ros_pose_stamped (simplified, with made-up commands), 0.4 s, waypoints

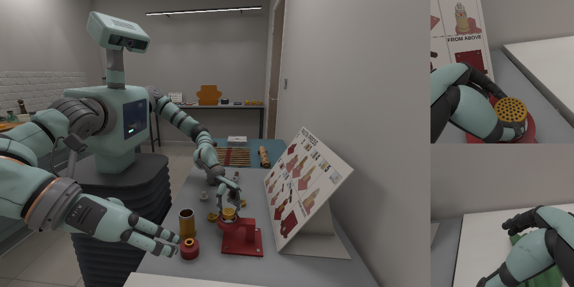R 381 -519 277, 35 61 -71, 87 -50 0, 81, tips 13 -10 103, 18 89 104, 3 90 105. L 482 -235 109, -3 -73 -69, -100 4 0, 21, tips 13 -16 104, 13 -61 105, 5 -38 53. Base. Camera 514 -765 499, -12 94 -32, 99 13 -2
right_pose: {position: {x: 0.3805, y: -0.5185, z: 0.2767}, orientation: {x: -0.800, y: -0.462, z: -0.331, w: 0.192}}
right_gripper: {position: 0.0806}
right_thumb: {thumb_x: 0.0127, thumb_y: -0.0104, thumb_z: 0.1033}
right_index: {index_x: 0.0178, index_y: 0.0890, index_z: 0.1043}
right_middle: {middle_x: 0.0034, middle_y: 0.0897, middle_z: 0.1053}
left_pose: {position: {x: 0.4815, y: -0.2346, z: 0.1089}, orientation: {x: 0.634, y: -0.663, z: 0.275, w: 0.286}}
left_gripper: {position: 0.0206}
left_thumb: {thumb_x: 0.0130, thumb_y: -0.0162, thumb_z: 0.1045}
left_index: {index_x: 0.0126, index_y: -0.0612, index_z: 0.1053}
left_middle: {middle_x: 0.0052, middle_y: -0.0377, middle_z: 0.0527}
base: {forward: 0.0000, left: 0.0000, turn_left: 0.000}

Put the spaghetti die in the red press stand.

right_pose: {position: {x: 0.3804, y: -0.5186, z: 0.2767}, orientation: {x: -0.800, y: -0.462, z: -0.332, w: 0.189}}
right_thumb: {thumb_x: 0.0126, thumb_y: -0.0103, thumb_z: 0.1033}
right_middle: {middle_x: 0.0034, middle_y: 0.0896, middle_z: 0.1053}
left_pose: {position: {x: 0.4817, y: -0.2341, z: 0.0963}, orientation: {x: 0.637, y: -0.664, z: 0.271, w: 0.284}}
left_gripper: {position: 0.0060}
left_thumb: {thumb_x: 0.0139, thumb_y: -0.0294, thumb_z: 0.1013}
left_index: {index_x: 0.0149, index_y: -0.0476, index_z: 0.1023}
left_middle: {middle_x: 0.0052, middle_y: -0.0377, middle_z: 0.0526}
base: {forward: -0.0003, left: -0.0003, turn_left: 0.001}
